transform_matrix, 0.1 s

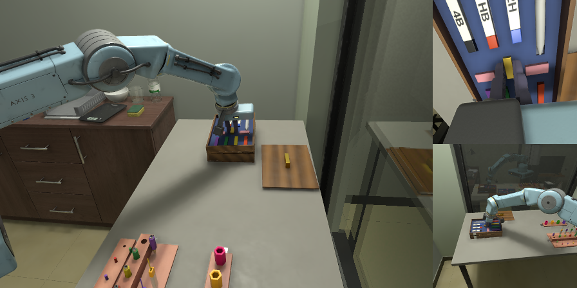R 816 -32 60, 28 17 -94, 65 -76 5, 11. Camera 241 -637 486, 56 66 -50, 74 -67 -6
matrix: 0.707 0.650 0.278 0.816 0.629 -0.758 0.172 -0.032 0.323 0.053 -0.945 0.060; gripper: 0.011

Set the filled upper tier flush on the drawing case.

matrix: 0.716 0.651 0.253 0.814 0.627 -0.758 0.177 -0.033 0.307 0.032 -0.951 0.058; gripper: 0.006
